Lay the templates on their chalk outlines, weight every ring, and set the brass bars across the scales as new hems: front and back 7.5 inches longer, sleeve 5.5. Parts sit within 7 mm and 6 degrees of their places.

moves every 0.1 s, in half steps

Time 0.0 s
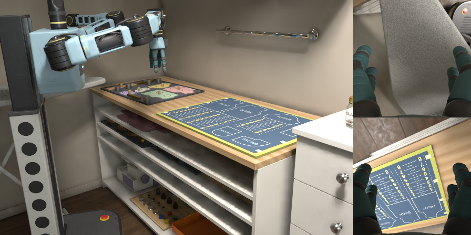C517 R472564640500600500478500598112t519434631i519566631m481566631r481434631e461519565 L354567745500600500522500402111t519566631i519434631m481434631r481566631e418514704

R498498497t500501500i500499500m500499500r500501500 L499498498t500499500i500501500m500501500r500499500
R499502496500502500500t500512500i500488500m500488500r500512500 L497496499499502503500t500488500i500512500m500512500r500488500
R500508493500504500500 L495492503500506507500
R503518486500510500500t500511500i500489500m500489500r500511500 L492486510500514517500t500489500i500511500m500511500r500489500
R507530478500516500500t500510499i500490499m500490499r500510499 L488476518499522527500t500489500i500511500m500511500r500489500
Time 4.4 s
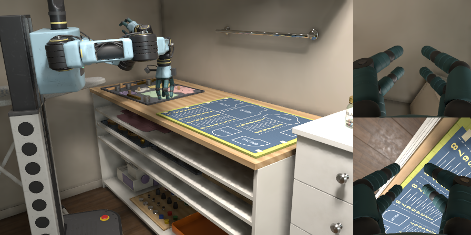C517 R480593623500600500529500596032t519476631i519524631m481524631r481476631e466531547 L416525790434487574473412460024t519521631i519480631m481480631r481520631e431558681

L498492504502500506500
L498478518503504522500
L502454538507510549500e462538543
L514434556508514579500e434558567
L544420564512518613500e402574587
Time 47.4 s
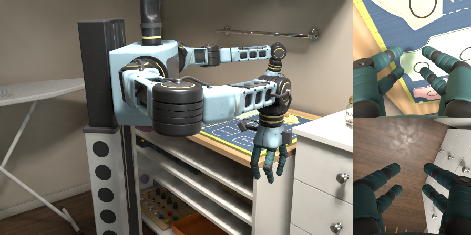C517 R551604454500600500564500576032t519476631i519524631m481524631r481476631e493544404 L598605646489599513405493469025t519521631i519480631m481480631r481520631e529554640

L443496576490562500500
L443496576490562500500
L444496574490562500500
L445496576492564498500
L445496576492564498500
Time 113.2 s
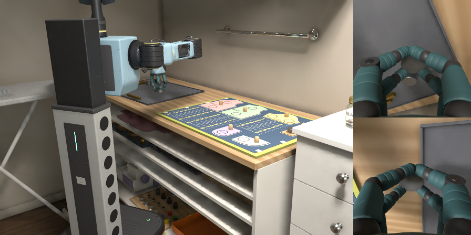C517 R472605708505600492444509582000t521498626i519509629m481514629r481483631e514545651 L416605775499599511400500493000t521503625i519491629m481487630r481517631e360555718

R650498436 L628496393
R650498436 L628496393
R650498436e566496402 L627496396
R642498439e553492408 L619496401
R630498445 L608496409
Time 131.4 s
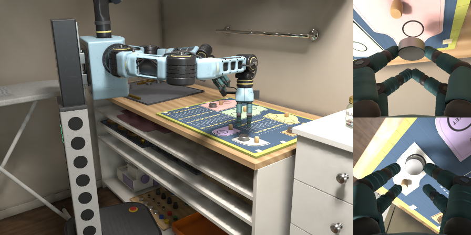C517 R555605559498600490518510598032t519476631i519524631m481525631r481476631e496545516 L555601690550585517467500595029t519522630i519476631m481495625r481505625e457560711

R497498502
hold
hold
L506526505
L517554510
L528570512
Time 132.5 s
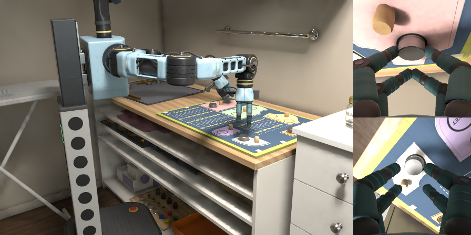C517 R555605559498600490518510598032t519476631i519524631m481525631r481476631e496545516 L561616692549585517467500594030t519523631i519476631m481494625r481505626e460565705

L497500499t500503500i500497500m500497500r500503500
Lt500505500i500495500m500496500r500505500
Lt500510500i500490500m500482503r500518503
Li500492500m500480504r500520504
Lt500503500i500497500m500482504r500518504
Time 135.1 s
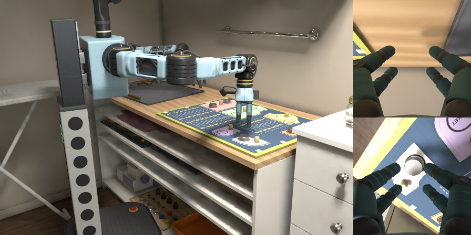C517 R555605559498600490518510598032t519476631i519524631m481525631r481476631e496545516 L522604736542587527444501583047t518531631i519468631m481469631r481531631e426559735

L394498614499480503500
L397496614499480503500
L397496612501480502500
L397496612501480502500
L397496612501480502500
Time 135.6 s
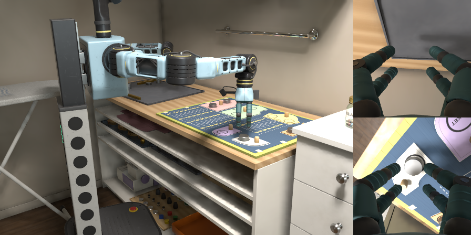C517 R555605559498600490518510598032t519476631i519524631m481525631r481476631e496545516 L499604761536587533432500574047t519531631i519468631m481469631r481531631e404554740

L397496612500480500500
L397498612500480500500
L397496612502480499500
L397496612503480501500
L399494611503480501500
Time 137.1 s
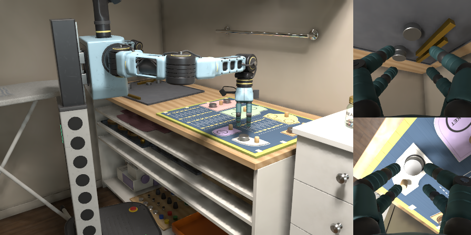C517 R555605559498600490518510598032t519476631i519524631m481525631r481476631e496545516 L443602824523585547410500544047t518531631i519468631m481469631r481531631e384545738

hold
hold
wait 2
L501498497
L501496494
L503496493
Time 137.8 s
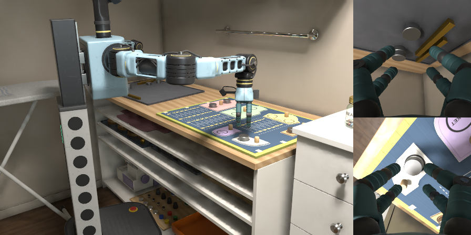C517 R555605559498600490518510598032t519476631i519524631m481525631r481476631e496545516 L443602824522585547410500544047t518531631i519468631m481469631r481531631e384545738

hold
hold
hold
L506532513
L511564526
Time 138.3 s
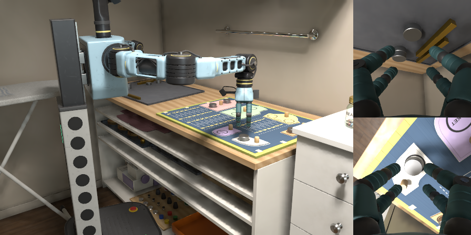C517 R554605559498600490518510598032t519476631i519524631m481525631r481476631e496545516 L444605825523585547410500544047t518531631i519468631m481469631r481531631e385545738

L517580535
L515570533
L509550520
L503532508e527514501
hold
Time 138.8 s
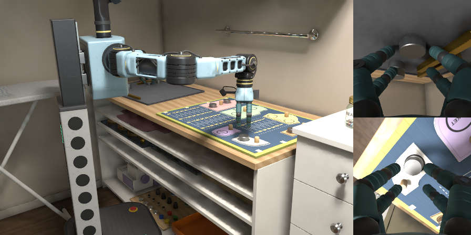C517 R555605559498600490518510598032t519476631i519524631m481525631r481476631e496545516 L446618830523585547410500544047t519531631i519468631m481469631r481531631e396554739

L499504498
hold
Lt500495500i500506500m500506500r500494500
Lt500489500i500512500m500512500r500488500
L499498498t500489500i500512500m500512500r500488500
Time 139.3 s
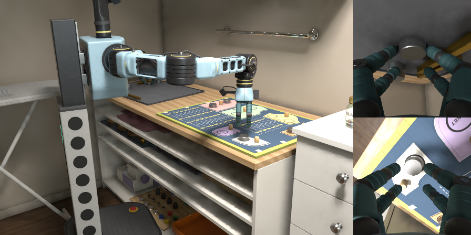C517 R555605559498600490518510598032t519476631i519524631m481525631r481476631e496546516 L446618830523585547410500544034t518525631i519474631m481475631r481525631e397553739

Li500508500m500507500r500493500
Lt500494498i500511497m500509497r500491497
Lt500484493i500528488m500523489r500477489
Lt500474487i500541476m500535478r500465478
Lm500529482r500470481
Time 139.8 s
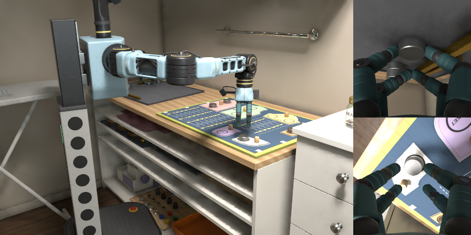C517 R555605559498600490518510598032t519476631i519524631m481525631r481476631e496546516 L446618830523585547410500544029t519522630i519477631m481495624r481505624e397553739

Lt500471487i500543475m500523486r500477485
Lm500522486
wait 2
L499492498
L499484498
L499464498
L499448496t500476491i500537482m500516491r500484491
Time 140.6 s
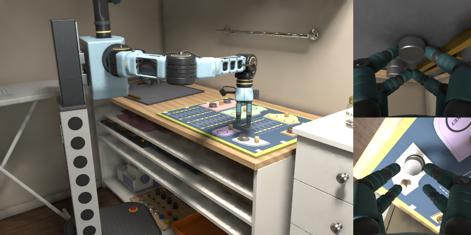C517 R555605559498599490518510598032t519476631i519524631m481525631r481476631e496546516 L446616830523585547410500544029t519522630i519477631m481495625r481505625e396553740

L506434484500502500500t500482494i500528488m500508496r500491496
L515436468498506501500t500484495i500527489m500507497r500493497
L533452439497514502500t500480493i500531486m500511494r500489494
L551474412495520506500t500477492i500535483m500515492r500484491
L567488386493526507500t500475490i500538480m500519489r500481488
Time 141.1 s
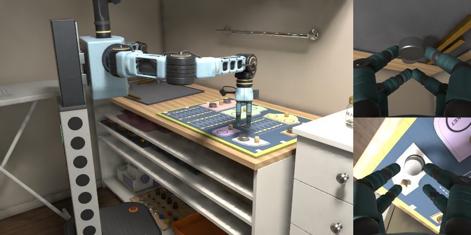C517 R555605559498599490518510598032t519476631i519524631m481525631r481476631e496546516 L451605822524586544413499549029t519522630i519476631m481495626r481505626e389548739

L574494374493530507500t500472488i500542476m500521486r500478485
L577496368493532507500t500472487i500543475m500522484r500477484
L577496365493532507500t500472488i500542476m500522485r500478485
L579496364493532507500m500521486
L579496364492532506500
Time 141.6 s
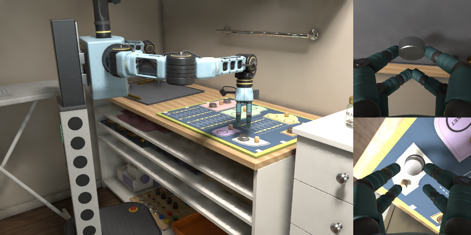C517 R555605559498599490518510598032t519476631i519524631m481525631r481476631e496546516 L468604794528589535426496568029t519522630i519477631m481495625r481505626e386546738

L580498365493534505500
L580496365492534503500t500473488i500541477r500479486
L580496365492534503500
L579496364494532502500
L577496365494532502500t500474489m500520487e556516508
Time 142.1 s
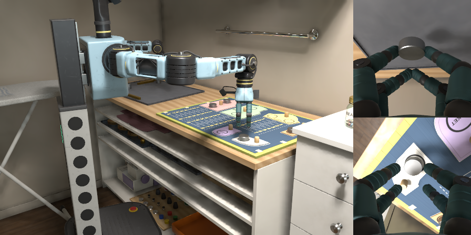C517 R555605559498599490518510598032t519476631i519524631m481525631r481476631e496546516 L486604765532592524445498584029t519522630i519477631m481495625r481505626e392549739

L577496365496532501500
L577494368496534501500
L577496368496534501500
L578496369496534498500
L577496368496532498500
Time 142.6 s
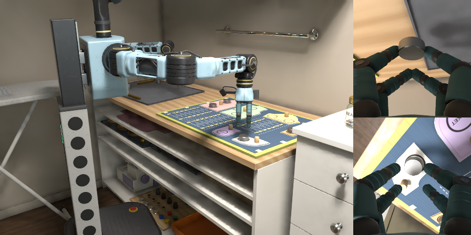C517 R555605559498599490518510598032t519476631i519524631m481525631r481476631e496545516 L503603735536592513467500595029t519522630i519477631m481495625r481505626e407554740

L577496368496532498500
L577494368498532497500e598518477
L577496368497534495500
L576494370498532494500
L576496370498532494500
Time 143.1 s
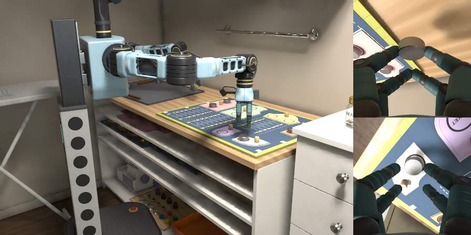C517 R555605559498600490518510598032t519476631i519524631m481525631r481476631e496545516 L520603706539592502491502600029t518522630i519477631m481495625r481505626e428558734

L576494370497532492500
L575496369497532492500
L575494369497532492500
L576496370499532491500e587504426
L576496370498532489500e583500419
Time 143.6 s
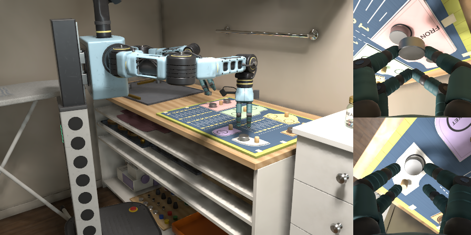C517 R555605559498600490518510598032t519476631i519524631m481525631r481476631e496545516 L538602677543590491516503599029t518522630i519477631m481495625r481505626e448561721

L576496370499530488500e578496413
L574494372499530488500e573496404
L572494378499528488500e565494400
L565494390499526488500e554492402
L549496416500520490500
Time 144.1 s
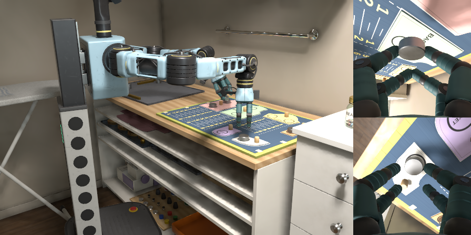C517 R555605559498600490518510598032t519476631i519524631m481525631r481476631e496545516 L554602649546587480538501593029t519522630i519477631m481495625r481505626e464560700

L532498444500514493500
L517498472
hold
hold
hold
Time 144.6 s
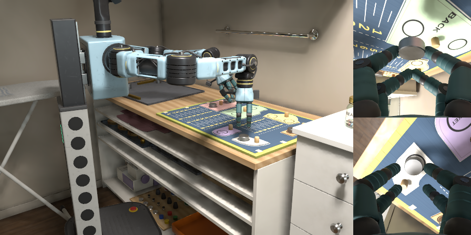C517 R555605559498600490518510598032t519476631i519524631m481525631r481476631e496545516 L559602641547585477543500590029t519522630i519477631m481495625r481505626e467559692

L497498502499500498500
hold
hold
L506524501
L513550498
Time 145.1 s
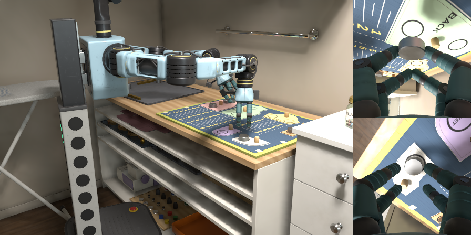C517 R555605559498600490518510598032t519476631i519524631m481525631r481476631e496545516 L560604641547585477544500590029t519522630i519477631m481495625r481505626e467560693

L522566493
L525562490
L519546492
L508530497t500480493i500533485m500515491r500484491
L500516500t500493498i500512496m500505497r500494497
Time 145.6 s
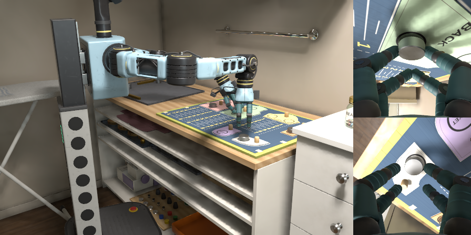C517 R555605559498600490518510598032t519476631i519524631m481525631r481476631e496545516 L564615639547585477544500590029t519522630i519476631m481495625r481505626e468563684

Lt500501500i500499500m500499500r500501500
Lt500503500i500497500m500497500r500503500
Lt500505500i500495500m500496500r500505500
Lt500510500i500491500m500482503r500518503
Lm500480504r500520504
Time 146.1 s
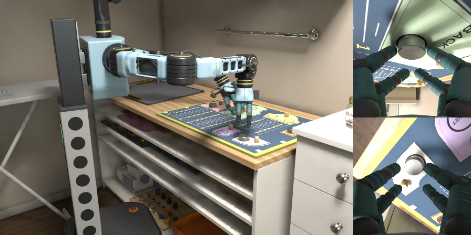C517 R555605559498600490518510598032t519476631i519524631m481525631r481476631e496545516 L564616639547585477543500590044t519530630i519469631m481485627r481515628e468564683

Lt500503501i500497500m500482504r500518504
Lm500488503r500511503
Lr500506501
Lr500504501
Li500501500m500498500
hold
Lr500501500
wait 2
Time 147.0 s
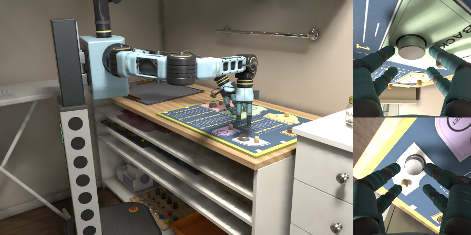C517 R555605559498600490518510598032t519476631i519524631m481525631r481476631e496545516 L564616639547585477543500590047t518531631i519468631m481469631r481531631e468564683

hold
hold
L493498505
hold
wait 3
R492498510500504500500t500505500i500495500m500495500r500505500 L496492501
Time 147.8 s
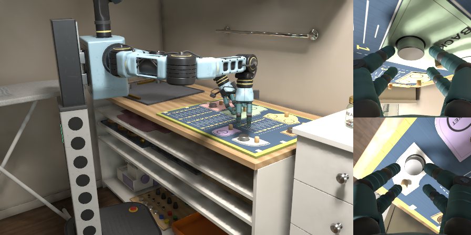C517 R555605559498600490518510598032t519476631i519524631m481525631r481476631e496545516 L564616640547585477543500590047t518531631i519468631m481469631r481531631e468564684

R485498525500510500500 L496486501
R475496551502520499500t500502500i500498500m500498500r500502500 L497472502
R465496573502530499500t500506498i500492498m500492498r500508498 L495458503t500495500i500505500m500505500r500495500
R455496594502540499500t500501500i500499500m500498500r500501500 L487448513500498500500
R449498603502544499500r500501500e530496537 L474448525499496503500t500494500i500505500r500495500
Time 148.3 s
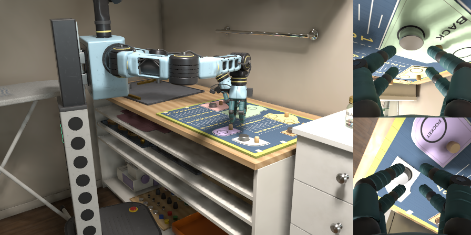C517 R550605570497600491534509593018t519483630i519517630m481518630r481483631e499546519 L563610640547585477543500590041t518528631i519471631m481471631r481529631e468562687

R448498608502546499500 L450464551497490507500i500505500m500505500r500495500
R446498609503546501500 L428482576495484511500t500494498i500509498m500508498r500491498e462504596
R446496609503546501500 L410494598493480515500t500499500i500503500m500502500r500498500e444506613
R446496609503548501500 L398498609492478517500
R446496609503548501500 L391500613492478517500
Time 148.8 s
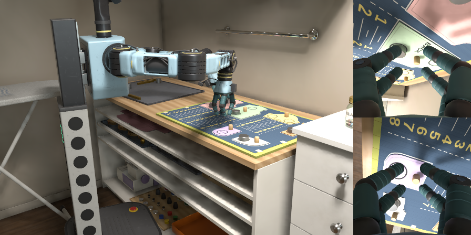C517 R539605594495600494565508576021t519481631i519519631m481519631r481481631e506545530 L549605656544588480532506595030t518524631i519477631m481477630r481523631e459562708

R446498609501548502500 L389500614494478516500r500501500
R448498608501546502500 L390500616494478516500
R448498608501546502500 L392500615495476518500
R448498608501546502500e521498580 L392500615495476518500
R447498607501548502500 L391500613495476518500e399480564
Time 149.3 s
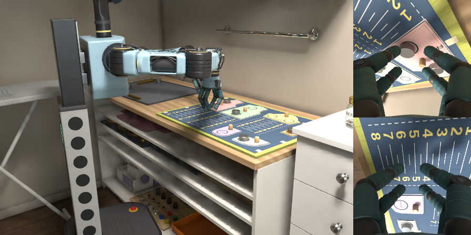C517 R527604618492600496587509549022t519481631i519519631m481519631r481481631e512546546 L525605682537591483514513598031t518524631i519476631m481476631r481524631e438563728

R447498607501548502500 L391500613495476518500
R447496607501548502500 L392498615496476515500
R447498607501546502500 L394498614496476515500
R449498605501546502500 L393500612497474517500
R452498600499544503500 L393498612497474517500
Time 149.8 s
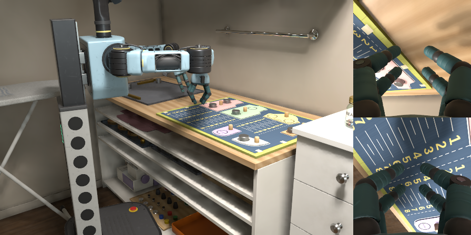C517 R516604642489599499598511515022t519481631i519519631m481519631r481481631e513546567 L502605707530594486494517598032t518524631i519476631m481476631r481524631e413557739

R456498591499540503500 L391500613499474516500
R465498570501530502500 L392498615499476516500
R476498546502522499500 L393500612499476516500
R489498522502512499500 L393498612500474514500
L393498612500474514500
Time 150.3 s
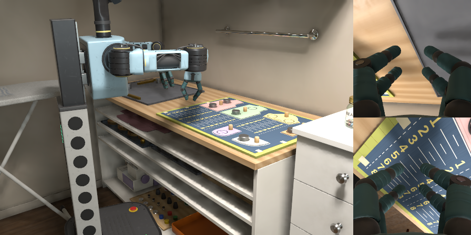C517 R509604657488599500599512493022t519481631i519519631m481519631r481481631e511547580 L479605732522597489474517595032t518524631i519476631m481476631r481524631e390548739

L393496612500474514500
L393498612500474514500
L394498611502474513500
L393498612502474513500
L394498611503474512500e468486485
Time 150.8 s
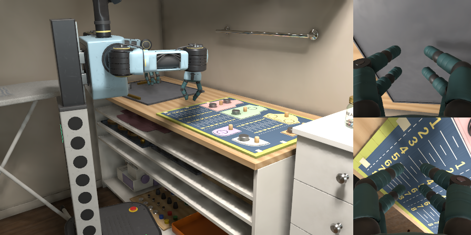C517 R509604657488599501599512492022t519481631i519519631m481519631r481481631e511547580 L455605757515599493454513588032t518524631i519476631m481476631r481524631e376539734

L393498612503474512500
L394498611503474512500
L394498611503472512500
L394498611503472512500
L394498611505474511500
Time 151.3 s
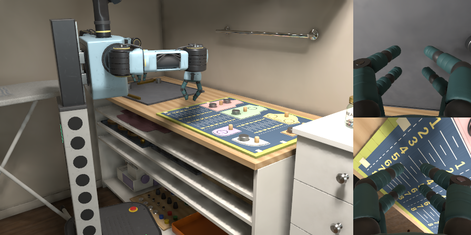C517 R509604657488599501599512492022t519481631i519519631m481519631r481481631e511547580 L432605782507600496436508577032t518524631i519476631m481476631r481524631e372537733

L400498605505476511500
L407498595505478511500
L430498572506482508500
L452498550505488507500
L475498524503494505500
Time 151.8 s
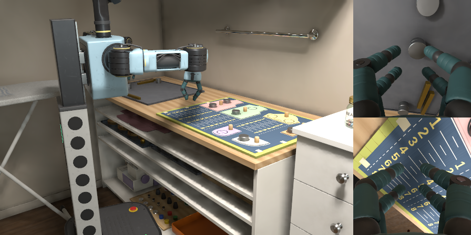C517 R509604657488599501599512492022t519481631i519519631m481519631r481481631e511547580 L414604801502600499425502566032t518524631i519476631m481476631r481524631e377540735

hold
hold
hold
hold
hold
R501500497
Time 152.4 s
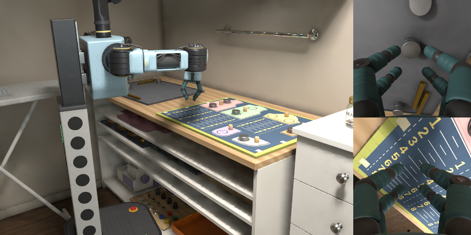C517 R509604657488599501599512492022t519481631i519519631m481519631r481481631e511547580 L413605803500600500424500566032t518524631i519476631m481476631r481524631e377540735

R501500494 L501498494
hold
L501498494
hold
hold
L501514497
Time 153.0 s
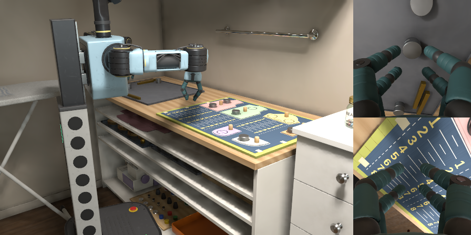C517 R509604657488599501599512492022t519481631i519519631m481519631r481481631e511548580 L413605802500600500424500566032t518524631i519476631m481476631r481524631e377540735

L501530497t500499500i500501500m500501500r500499500
L501548497t500495499i500506499m500506499r500494499
L499554498t500495500i500505500m500504500r500496500
L499546498t500495500i500505500m500504500r500496500
L501532497t500496500i500504500m500504500r500496500
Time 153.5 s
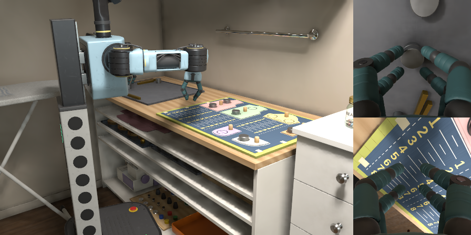C517 R509604657488599501599512492022t519481631i519519631m481519631r481481631e511548580 L414614803500600500424500566022t518520631i519481631m481480631r481520631e379542736

L499516496t500495500i500504500r500496500
Lt500495500i500505500m500504500r500496500
Lt500501500i500499500m500504500r500501500
Lt500494497i500510496m500510496r500490496
L499500498t500483492i500526487m500525488r500474488
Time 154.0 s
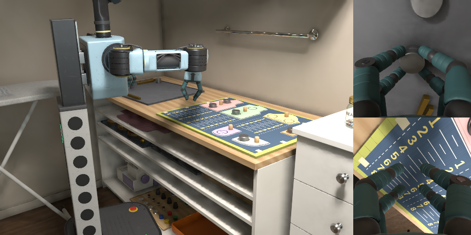C517 R509604657488599501599512492022t519481631i519519631m481519631r481481631e511548580 L414616802500600500424500566016t519516631i519484631m481483631r481517631e379543736

L499498498t500479490i500530484m500529485r500469484
L499492498t500482491i500527485m500526486r500473485
L499484498t499484492i500527485
L498470497r500474486
L501456494t499485493
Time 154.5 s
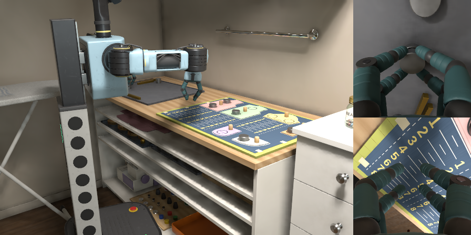C517 R509604657488599501599512492022t519481631i519519631m481519631r481481631e511548580 L413614803500600500424500566009t520512629i519487630m481486630r481514630e379542736

L512444489
L528444481t499483492i500531482m500529483r500470483
L557460466500498500500t499480489i500534478m500533479r500467479
L584478450t498478488i500537475m500535476r500464476
L609492435i500536475
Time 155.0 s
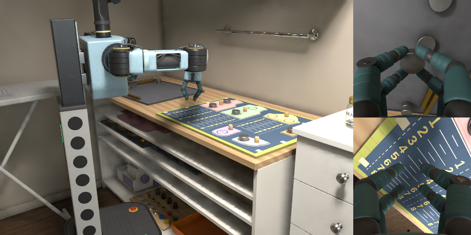C517 R509604657488599501599512492022t519481631i519519631m481519631r481481631e511548580 L422605798500600500424500565008t520512629i519487630m481487629r481514630e378541735

L620496430
L626496426
L628496425
L628496425
L626496426
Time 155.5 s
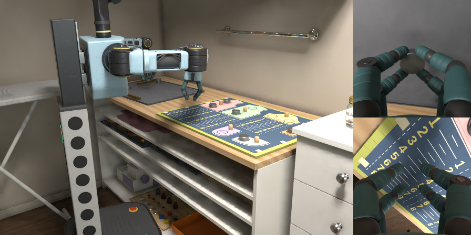C517 R509604657488599501599512492022t519481631i519519631m481519631r481481631e511547580 L449605782500600500424500565008t520512629i519488630m481487629r481514629e387546738

L627494427
L628496425502498499500e589530509
L628494425
L628494425
L626494426499500498500
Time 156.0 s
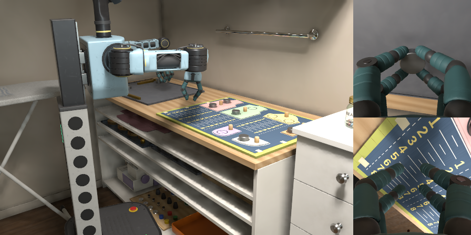C517 R509604657488599501599512492022t519481631i519519631m481519631r481481631e511547580 L478604766500600501423499564008t520512629i519488630m481487629r481514629e406553740

L626496426
L620496430
L609496435i501536474m501535476r501464475
L583496448
L556496464
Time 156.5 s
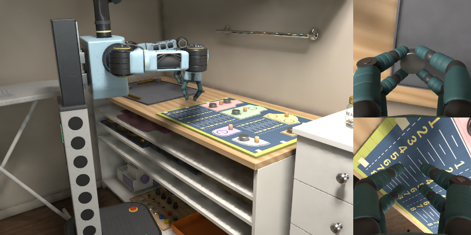C517 R510604657488599501599512492022t519481631i519519631m481519631r481481631e511547580 L503604752500600500423500564008t520512629i519488630m481487629r481514629e429556734

L528496481i501536475m501534476r501464476
hold
Li501536475m501534476r501464476
Lt498479489i501536475m501534476r501464475
Li501536475m501534476r501464475
